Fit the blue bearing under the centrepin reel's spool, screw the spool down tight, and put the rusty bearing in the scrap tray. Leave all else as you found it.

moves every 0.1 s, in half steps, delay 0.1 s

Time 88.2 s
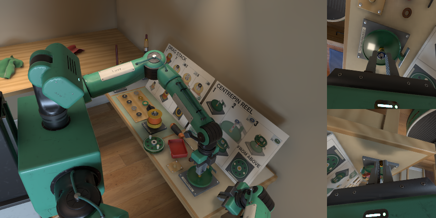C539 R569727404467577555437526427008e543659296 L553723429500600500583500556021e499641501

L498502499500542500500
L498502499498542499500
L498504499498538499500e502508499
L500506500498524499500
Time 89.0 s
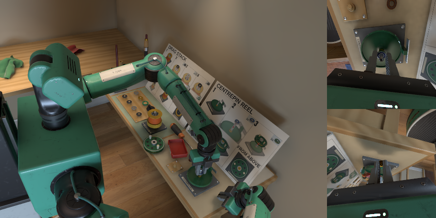C539 R569727404467577555437526427008e543659296 L553725429500600500597499525021e499644502

L500510500
L499510502
L500510500
L498506499
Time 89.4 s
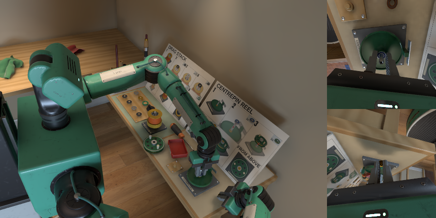C539 R569727404467577555437526427008e543659296 L553728429500600500597500525021e500645502

hold
hold
L498498501
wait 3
L498498501500500500512
hold
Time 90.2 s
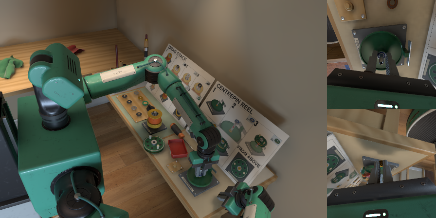C539 R569727404467577555437526427008e543659296 L553728429501600500597499525021e500645502

hold
hold
L498496499
L498486499
L498470499
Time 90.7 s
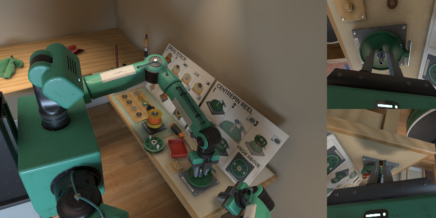C539 R569727404467577555437526427008e543659296 L553728429500600500597500525033e500645502

L498448501
L494440506500500500505
L483448514500498500500e486472517
L466468527500494500500e480476531
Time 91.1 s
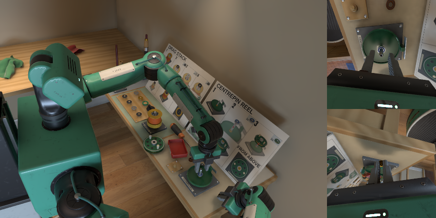C539 R569727404467576555437526427008e543659296 L552718430500600500597500525038e498640504

L447486549500490500500e467478555
L431496567498488499500e455482572
L421498574498488499500
L416498577500486500500
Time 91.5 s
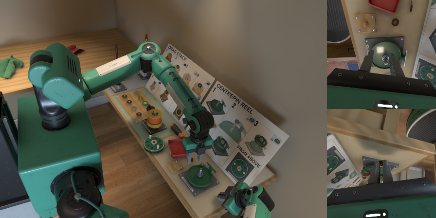C539 R569727404467576555437526427008e543659296 L541715440501600500595499532038e488635518

L416500577499486502500
L415500579501486502500e430492577
L415500579501486502500e425490573
L416498577500486500500e420494570
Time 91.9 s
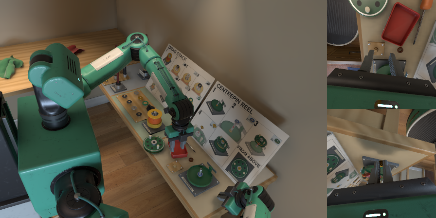C539 R569727404467576555437526427008e543659296 L524715456501600500591499541038e474633534

L418500577500488500500e414502570
L424508571500488500500e419508561
L436528558501490502500
L457540539501492502500
